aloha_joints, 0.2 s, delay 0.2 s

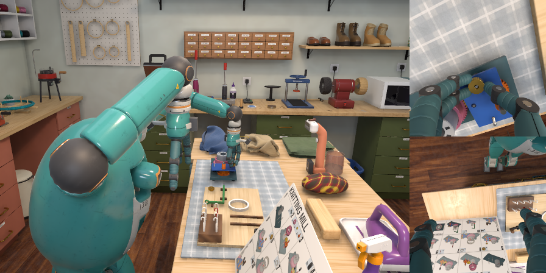R joints 118 88 -59 117 130 -112 -23, 307 -257 1218, 0 0 -100, 0 100 0, 126, tips 0 -75 146, 12 74 147, -12 74 147. L joints 84 95 -77 100 -79 79 -89, 437 442 958, 0 0 -100, -39 -92 0, 17, tips 0 17 145, 12 -17 146, -12 -17 146. Torso joints 468. Base. Camera 435 -990 1540, -9 95 -30, 100 9 1
[1.460, 1.653, -1.342, 1.743, -1.379, 1.381, -1.554, 0.13, 0.000, 0.017, 0.145, 0.012, -0.017, 0.146, -0.012, -0.017, 0.146, 2.067, 1.539, -1.024, 2.045, 2.270, -1.955, -0.407, 1.00, 0.000, -0.075, 0.146, 0.012, 0.074, 0.147, -0.012, 0.074, 0.147, 0.468, 0.000, 0.000, 0.000]

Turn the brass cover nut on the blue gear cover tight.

[1.473, 1.664, -1.354, 1.752, -1.375, 1.370, -2.420, 0.01, 0.000, 0.008, 0.141, 0.012, -0.008, 0.143, -0.012, -0.010, 0.144, 2.072, 1.539, -1.022, 2.044, 2.272, -1.958, -0.406, 1.00, 0.000, -0.075, 0.146, 0.012, 0.074, 0.147, -0.012, 0.074, 0.147, 0.467, 0.000, 0.000, 0.000]
